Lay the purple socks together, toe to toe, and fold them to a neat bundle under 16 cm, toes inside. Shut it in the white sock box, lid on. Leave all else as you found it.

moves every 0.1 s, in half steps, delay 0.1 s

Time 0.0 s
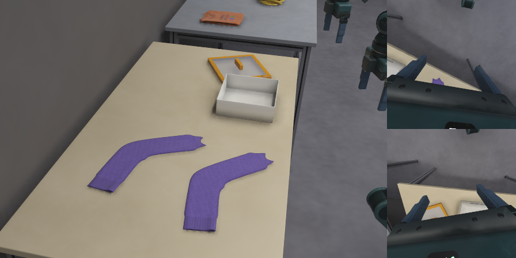C533 R626650634499600499511500401110e690616669 L624651519500600501512500401110e675608464

hold
B502501499
B507504495
B514508490
B521512485
B528516481
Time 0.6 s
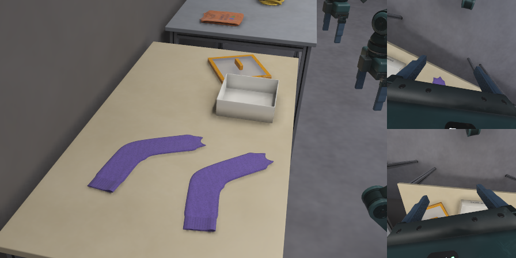C533 R624650633499600499509499400110e689616667 L620651519500600500510500400110e671608463

B535520477
B541523473
B546525469
B550527465
B554529462
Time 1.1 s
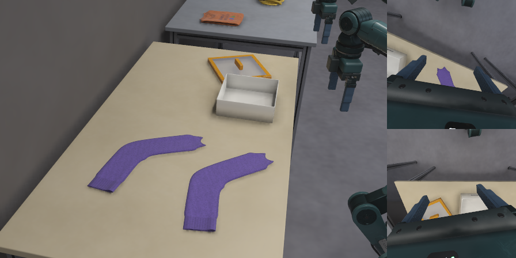C533 R613650631499600499499499400110e682616659 L597651517500600500500500400110e645608457

B557531461
B560533459
B562533458
B563534457
B563534457
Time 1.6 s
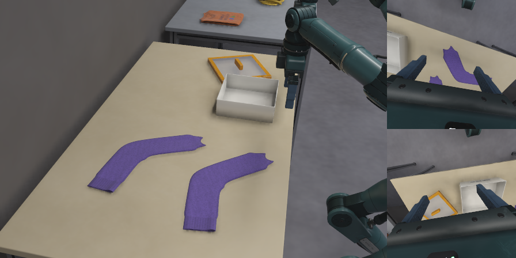C533 R596650629499600500484500401110e669616647 L563651520500600500485500401110e602608453

B562533458
B560532459
B558531461
B554529463
B550527466
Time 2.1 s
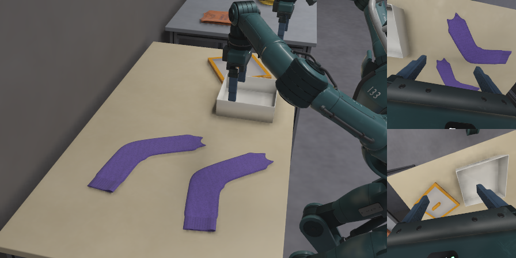C533 R579650631499600500469500405110e653616637 L529652527501600500470500405110e557608456

B546525468
B540523472
B534519477
B528516481
B521512485
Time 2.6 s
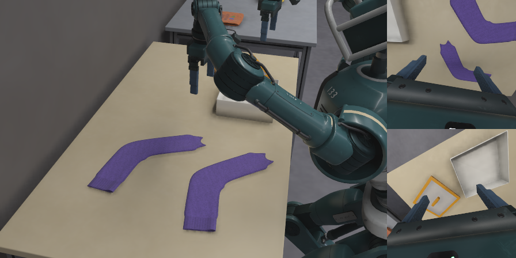C533 R567650633499600500459500409110e641616631 L507652535501600500460500409110e525608462

B514508490
B507504495
hold
hold
hold
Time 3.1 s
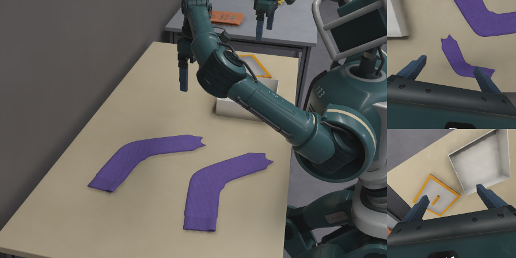C533 R565650634499600500457500410110e638616629 L502651538501600500457500410110e516608464

hold
R499500498
R494504489500498500500e493506503 L493504494500494500500
R485510478500496500493e485508506 L485510489500488500493
R473520461500492500500 L475518479500480500500
R463524448500488500491 L469526473500474500490
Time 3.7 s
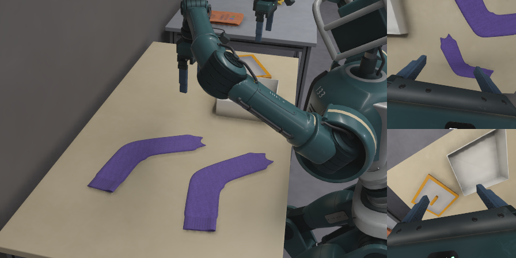C533 R563651631499600500458500409105e636617630 L500652537500600500461500408106e516609463

R458528435500486500500 L460530468500468500500
R452532428500486500494 L454532464500464500494
R450534425500486500500e448480487 L452532463500462500500
R450534425498484501493e444478483 L452534463500462500493
R450532425498484501500 L454534462500462500500
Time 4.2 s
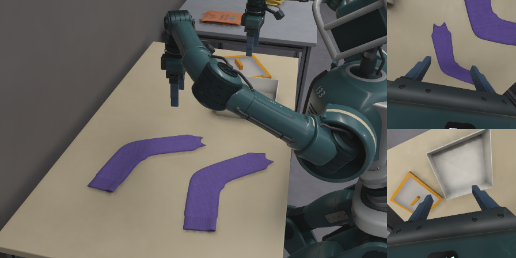C533 R551659614500600500470500405090e625613628 L489660528500600500491500400090e513612456

R450532425498486501494 L454534462500462500494
R450534425500486500500 L452532463500462500500
R449534427500484500493e432490472 L454534462500462500493
R449534427498484501500e432492468 L454532462501462502500
R450532425498484501494e432496466 L452534463501464502494e497510486
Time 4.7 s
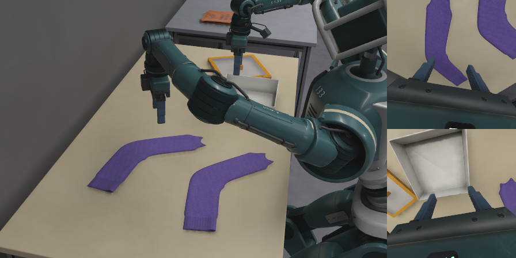C533 R537668594500600500484500401070e607609622 L476670518501600500527500404070e511617450

R448532425499486503500e428502463 L452534463500464500500
R448532425501486502493e429506459 L454532462500462500493
R448534425500484500500e429510454 L454534462500462500500
R450534425498484501494e430514451 L452534465500462500494
R451534427498486501500e434516450 L452534465500462500500
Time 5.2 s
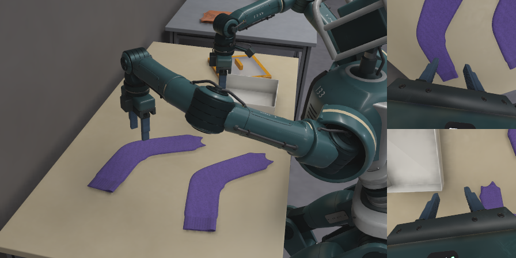C533 R523677573500600500498500400057e587610611 L464679507500600500558500419057e510621447

R449534427500484500493 L454532462498462501493
R448532425501484502500 L453534460500462500500
R450534425501486502495 L454534462500464500495
R452532428500486500500 L457532465500464500500
R456528435498486501500 L461528470499468503500
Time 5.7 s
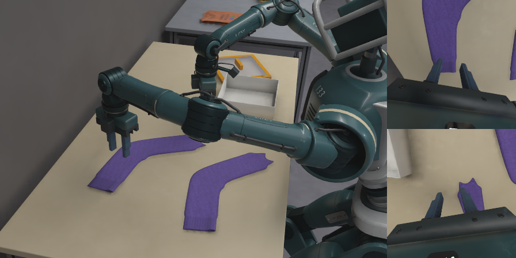C533 R511685555500600500511500401040e570616596 L452687498501600500581500442040e507627448

R468520454498490501500e472518455 L470520477499476503500
R480514471501494502496 L480512486500486500497
R487508482501496502500 L488508490500490500500
R491506486 L491508493500492500500
R493504492 L494504496
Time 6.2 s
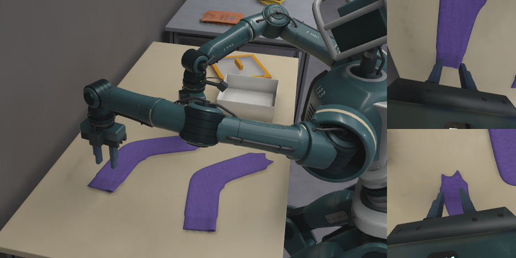C533 R502691542500600500521500402035e562622584 L443693492500600500593500462036e506631450

hold
R500500500
hold
R500504500 L500502500
R496524501 L497522499
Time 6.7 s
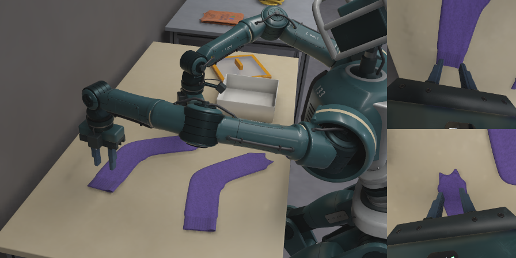C533 R501692540500600500521500402035e561622583 L443693491500600500593500464036e506632450

R493548505 L497544499
R491560504 L497554499
R493556503 L498550501
R496544501 L498542501
R498530501 L498530501
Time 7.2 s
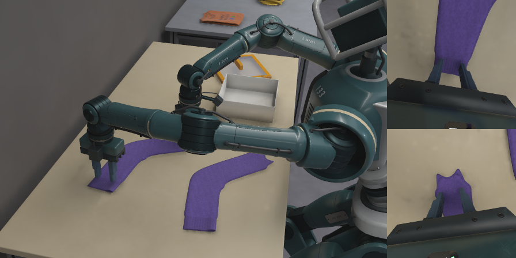C533 R499703541500600500521500402035e559629583 L442704491500600500593500464036e505637450

R500516500 L500516500
hold
hold
hold
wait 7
R500512500499498498491 L499504498500500500490
